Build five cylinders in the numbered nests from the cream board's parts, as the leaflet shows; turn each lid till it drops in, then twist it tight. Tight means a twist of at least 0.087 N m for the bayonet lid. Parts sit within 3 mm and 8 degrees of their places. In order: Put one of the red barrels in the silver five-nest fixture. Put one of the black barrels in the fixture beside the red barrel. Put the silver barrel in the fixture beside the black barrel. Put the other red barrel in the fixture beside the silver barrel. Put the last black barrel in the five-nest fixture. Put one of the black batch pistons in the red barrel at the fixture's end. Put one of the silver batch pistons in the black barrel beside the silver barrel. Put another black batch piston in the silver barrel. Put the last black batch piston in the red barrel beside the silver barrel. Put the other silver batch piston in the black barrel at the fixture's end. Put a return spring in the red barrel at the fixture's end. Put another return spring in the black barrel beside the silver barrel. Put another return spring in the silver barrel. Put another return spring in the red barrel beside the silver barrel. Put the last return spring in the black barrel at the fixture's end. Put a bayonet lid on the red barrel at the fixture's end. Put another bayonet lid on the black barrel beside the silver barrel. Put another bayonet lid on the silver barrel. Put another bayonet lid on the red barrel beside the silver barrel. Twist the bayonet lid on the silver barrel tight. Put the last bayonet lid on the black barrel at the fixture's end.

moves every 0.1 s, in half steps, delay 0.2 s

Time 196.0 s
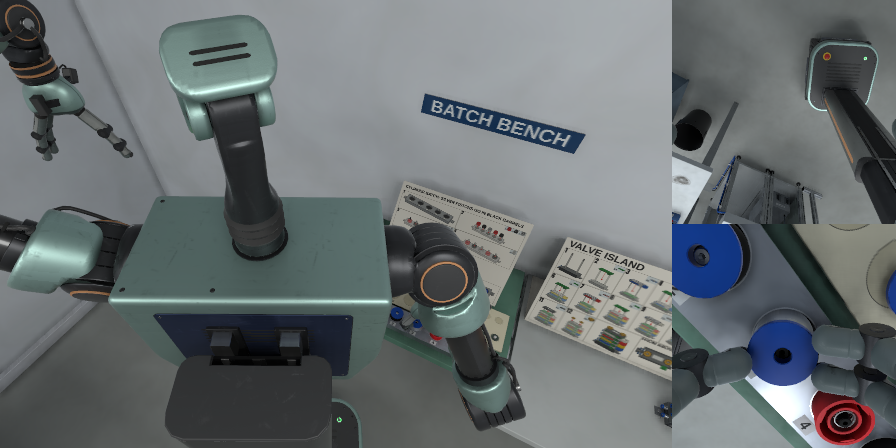C548 R566765382496600507589500546032t500474630i512523630m488522630e573680303 L381614397500600500600500499126t500575645i512426647m488426647e359560321

hold
hold
R500500500
Ri500486494m500487495
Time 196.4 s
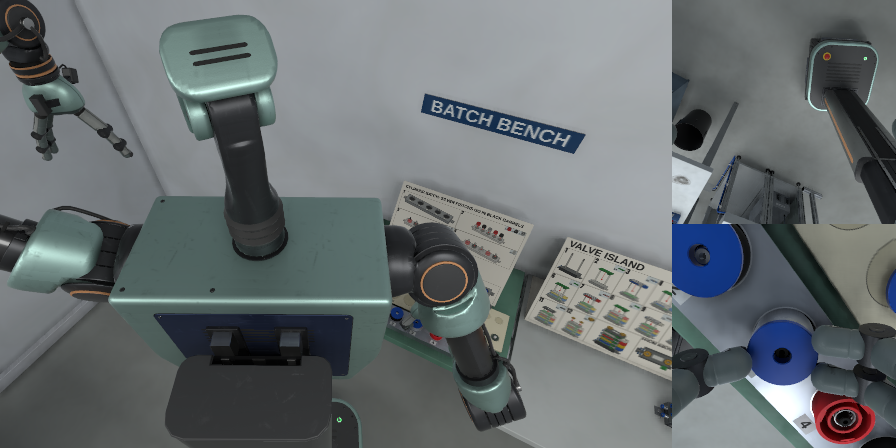C548 R566765382496600507589500546031t500474630i512522630m488522630e573680303 L381614397500600500600500499126t500575645i512426647m488426647e359560321

Rt500508497i500493497m500494498
Rt500499500i500500501m500500501
Rt500498500i500502500m500502500
Rt500497500i500503500m500503500
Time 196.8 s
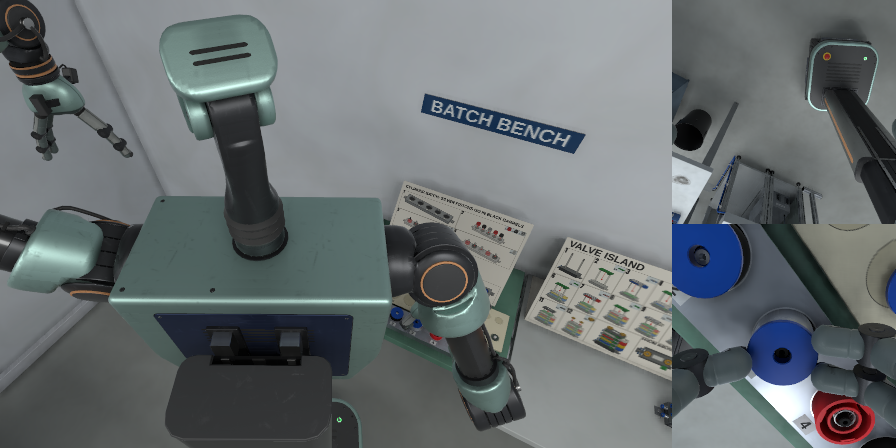C548 R566765382496600507589500546032t500474630i512522630m488522630e573680303 L381614397500600500600500500126t500575645i512426647m488426647e358560321

R501500498t500495500i500505500m500505500
Rt500494500i500507500m500507500
Rt500496500
Rm500504500
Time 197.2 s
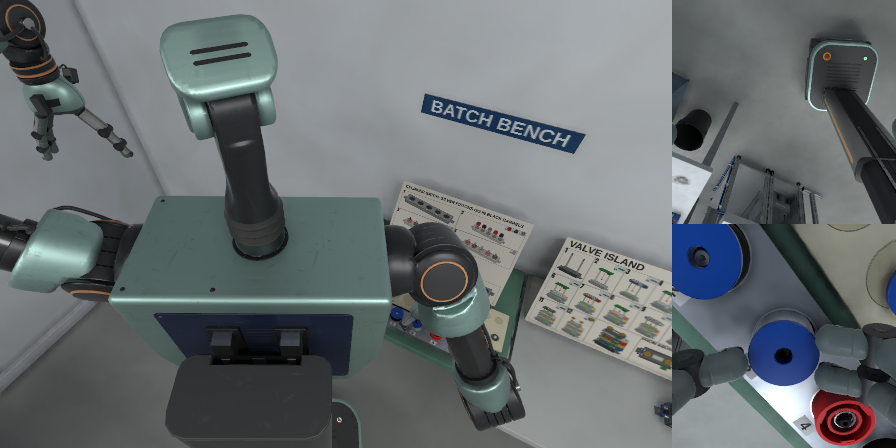C548 R566765382496600507589500546037t500471630i512525631m488525630e572680303 L381614397500600500600500499126t500575645i512426647m488426647e358560321

R501496498
R499490496500502500500t500501500
R501482498498498499500
R506476502498490499500
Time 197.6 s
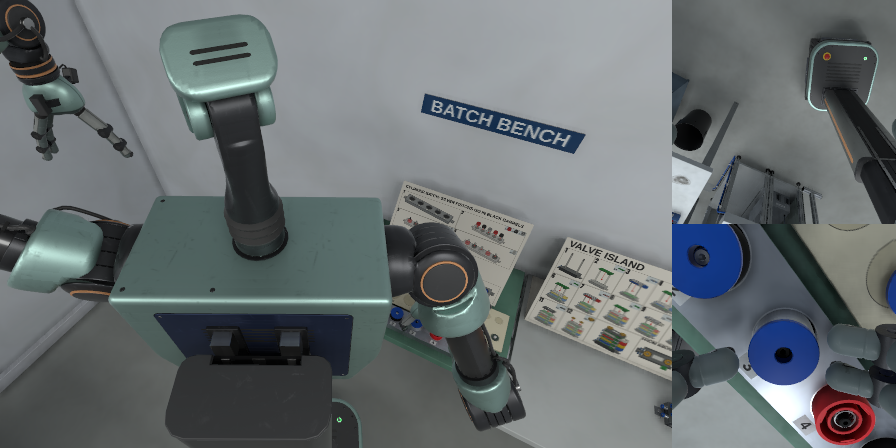C548 R566765382496600507589500545047t500467630i512531631m488531630e573680303 L381614397500600500600500499126t500575645i512426647m488426647e359560321

R515480513501468498500
R526492523499442496500
R535498535498420493500
R538498543498406493500
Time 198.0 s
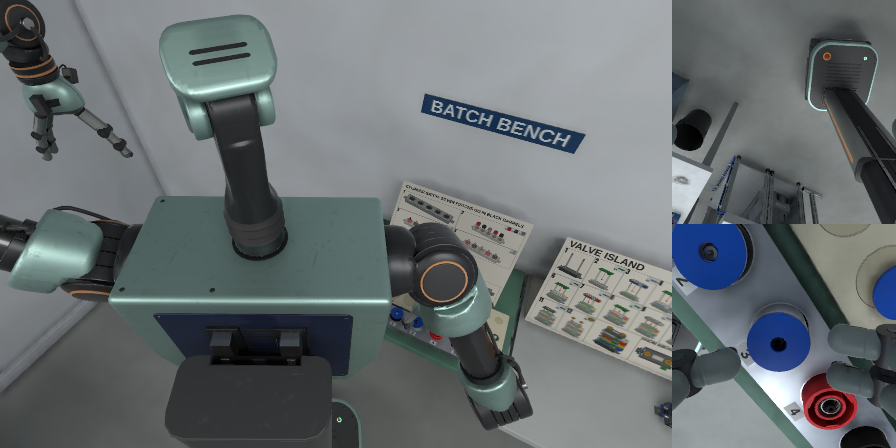C548 R568761384497600506580499559046t500468630i512531631m488531630e576679306 L381614397500600500600500499126t500575645i512426647m488426647e358560321

R540498543496398494500
R542500544496398494500
R536504537497412495500
R527510526499432497500
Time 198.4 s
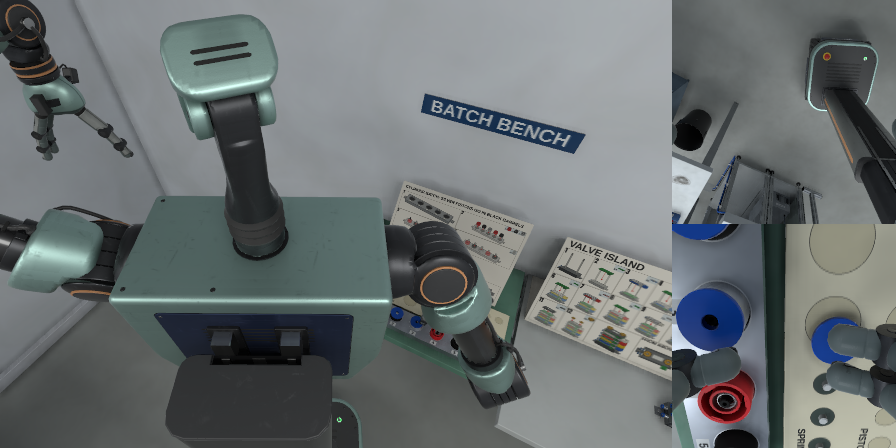C548 R576761393498600502524499597046t500468630i512531631m488531630e578681317 L381614397500600500600500499126t500575645i512426647m488426647e358560321

R516514514498458499500
R506514506500480500500
R500510500
hold
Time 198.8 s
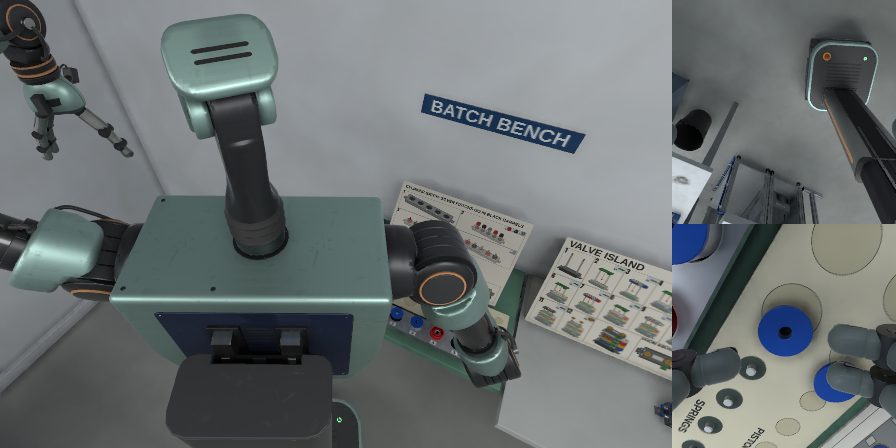C548 R581763398499600500482500598046t500468630i512531631m488531630e578682322 L381614397500600500600500500126t500575645i512426647m488426647e358560321

R501500498
hold
hold
R501502498
R503508499
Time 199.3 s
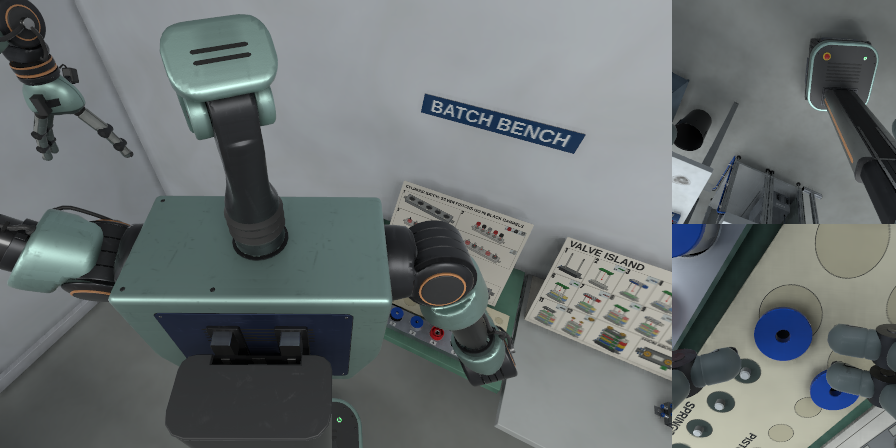C548 R581765398499600500480500598046t500468630i512531631m488531630e577682322 L381614397500600500600500499126t500575645i512426647m488426647e358560321

R503518499
R501530498
R501530498
R501520498
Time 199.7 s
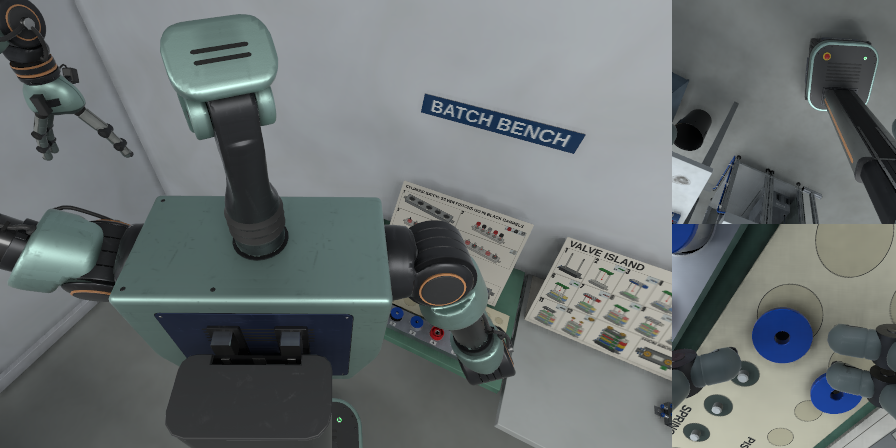C548 R582768398499600500480500598046t500468630i512531631m488531630e575683324 L381614397500600500600500499126t500575645i512426647m488426647e359560321

R501510498501500498500
hold
hold
hold
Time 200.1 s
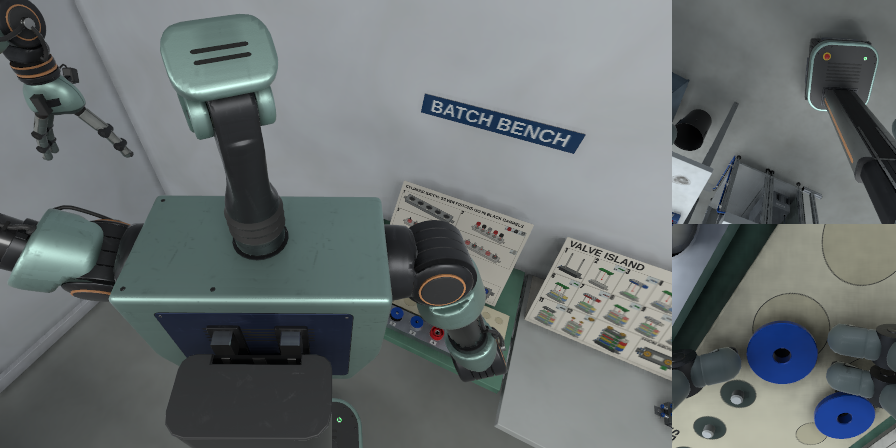C548 R582772398500600500480500598046t500468630i512531631m488531630e573684325 L381614397500600500600500500126t500575645i512426647m488426647e358560321

Rt500503499i500495500m500495500
hold
Rt500506500i500495500m500495500
Rt500505500i500495500m500495500
Ri500495500m500495500
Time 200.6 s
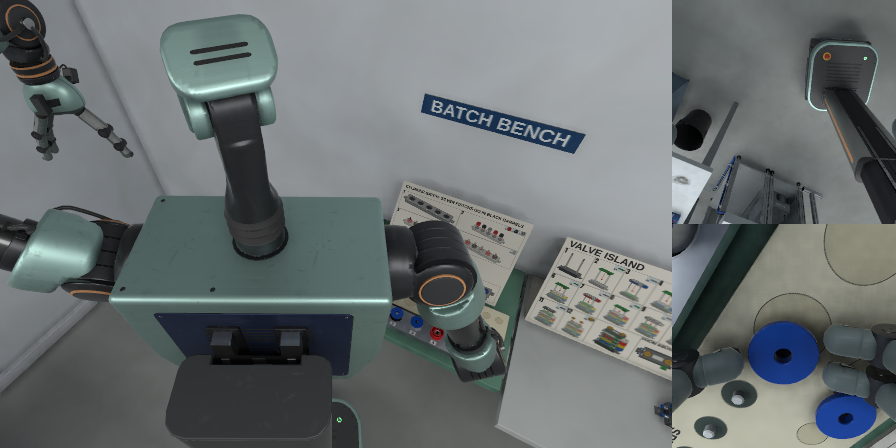C548 R582772398500600500480500598039t500471629i512527631m488527630e573684325 L381614397500600500600500499126t500575645i512426647m488426647e358560321

Rt500503500i500495500m500495500
Rt500498500i500495500m500500501
Rt500502499i500497499m500497499
Rt500509495i500493496m500493496
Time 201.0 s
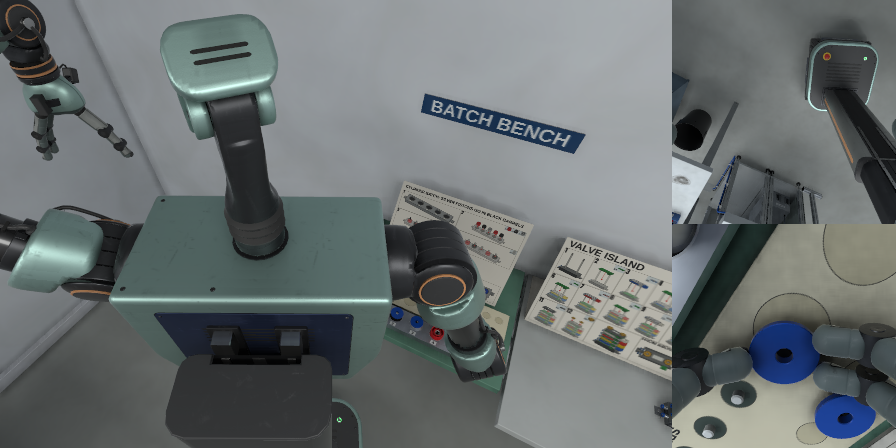C548 R582772398500600500480500598032t500474630i512522631m488523631e573684325 L381614397500600500600500500126t500575645i512426647m488426647e358560321

Rt500513494i500491495m500489495
R501496498t500511495i500492496m500491496
R501488498t500512495i500491496m500489496
R501476498t500512494
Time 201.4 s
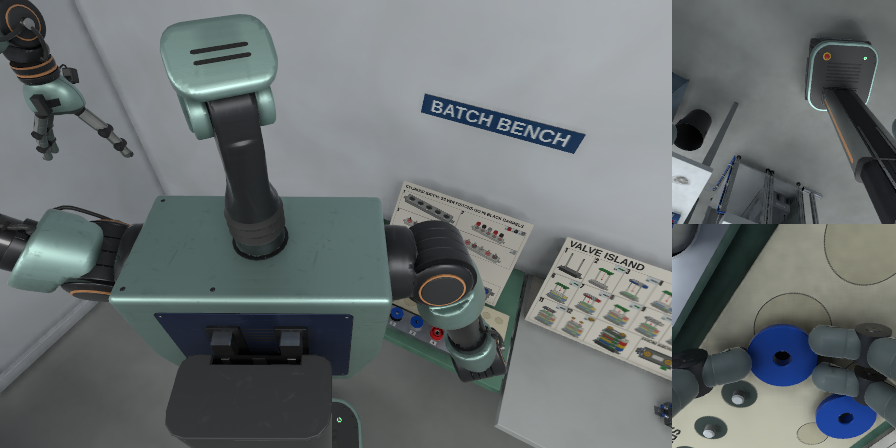C548 R582772398500600500480500598031t500474630i512521630m488523631e573684325 L381614397500600500600500499126t500575645i512426647m488426647e358560321

R500454494500494500500
R501442485500482500500
R502454463500456500500
R501474441500430500500t500514493i500490495m500488495
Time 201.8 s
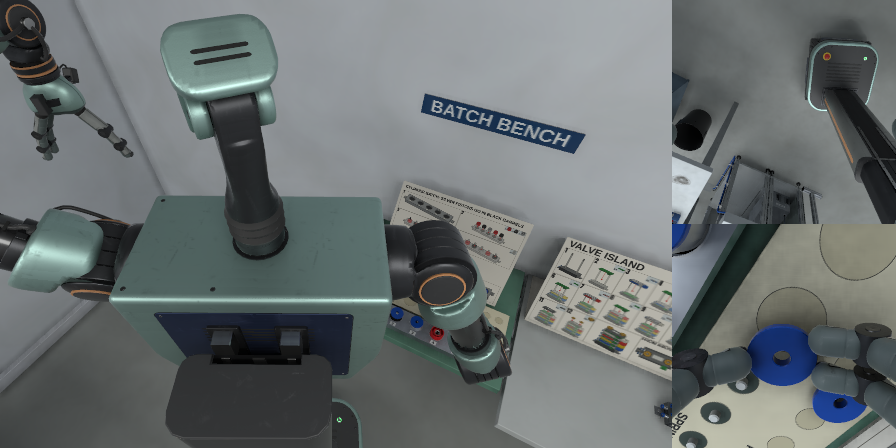C548 R582765398500600500477500597031t500474630i512521630m488522631e578681321 L381614397500600500600500500126t500575645i512426647m488426647e358560321

R501490429499412502500t500516492i500488495m500487495
R502496427499408502500t500517491i500487494m500486494
R501500439500422500500
R500502456500444500500
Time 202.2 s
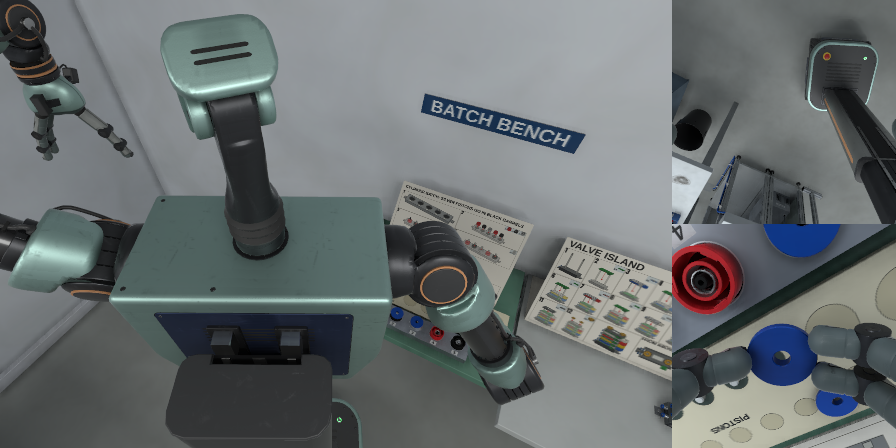C548 R582760385500600500430500572031t500474630i512521631m488522631e586674309 L381614397500600500600500499126t500575645i512426647m488426647e358560321

R499506477499472502500
R501508492499490502500t500515492i500489495m500487495
R501506498500498500500t500513493i500491496m500490496
hold
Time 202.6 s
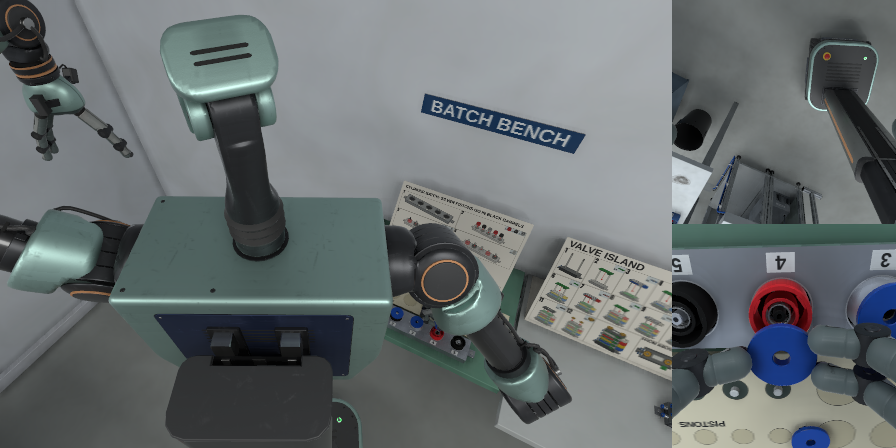C548 R582761377500600500410500543031t500474630i512520631m488522631e588670305 L381614397500600500600500500126t500575645i512426647m488426647e359560321

hold
R499498497
R496500494504500495500
R493502489508500490500
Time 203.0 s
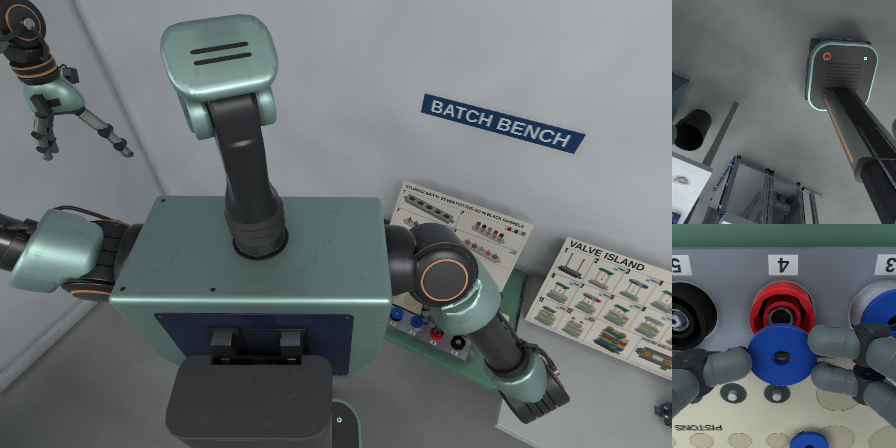C548 R582762377500600500410500543031t500474630i512520631m488522631e587671305 L381614397500600500600500499126t500575645i512426647m488426647e359560321

R492506485512502489500
R491508482513502492500
R494506485510500495500
R498506493
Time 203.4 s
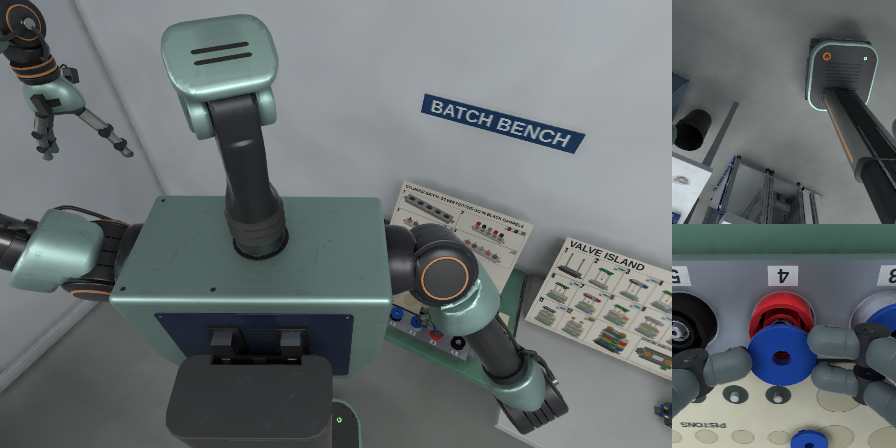C548 R581763375507600507410503544031t500474630i512520631m488522631e584671299 L381614397500600500600500499126t500575645i512426647m488426647e359560321

R499504496499500502500
R497502495497500503500
R501500496492500504500
R503500499488500504500
